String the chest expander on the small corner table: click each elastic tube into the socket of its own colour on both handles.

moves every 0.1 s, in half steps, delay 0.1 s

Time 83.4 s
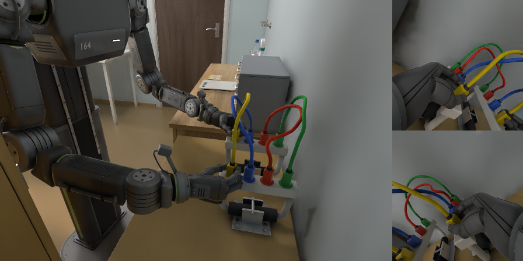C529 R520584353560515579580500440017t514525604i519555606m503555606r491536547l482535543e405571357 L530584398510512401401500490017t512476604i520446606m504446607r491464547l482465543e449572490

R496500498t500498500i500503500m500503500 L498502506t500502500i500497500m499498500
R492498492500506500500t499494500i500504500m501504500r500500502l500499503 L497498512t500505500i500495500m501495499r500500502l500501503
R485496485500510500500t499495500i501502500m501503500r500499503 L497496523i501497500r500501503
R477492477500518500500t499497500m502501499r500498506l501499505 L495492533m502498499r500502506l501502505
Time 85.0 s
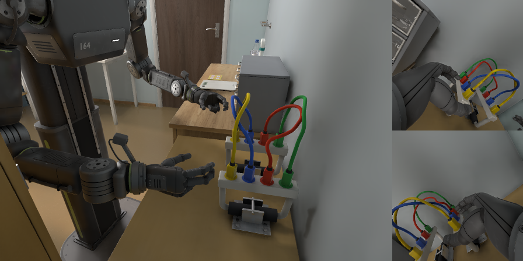C529 R500575349570511570571492430057t513505604i520574605m505574605r491534555l481534549e384571362 L514574424510512401401500490057t512495604i520426605m505426605r491466555l481467549e434561516

hold
L495498502
hold
hold
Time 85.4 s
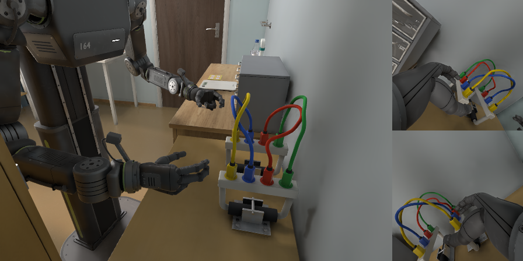C529 R498574349570510571571491431057t513505604i520574605m505574605r491534555l481534549e382571363 L512572426510512401401500490057t512495604i520426605m505426605r491466555l481467549e432560518

hold
hold
hold
hold
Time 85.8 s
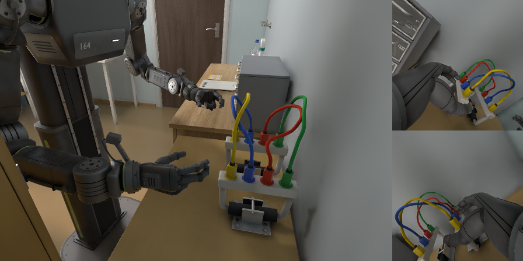C529 R498574349570510571571491431057t513505604i520574605m505574605r491534555l481534549e383571363 L512572426510512401401500490057t512495604i520426605m505426605r491466555l481467549e432560518

hold
hold
hold
hold
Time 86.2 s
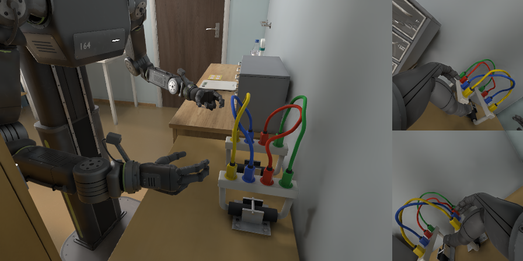C529 R498574349570510571571491431057t513505604i520574605m505574605r491534555l481534549e383571363 L512572426510512401401500490057t512495604i520426605m505426605r491466555l481467549e432560518

done
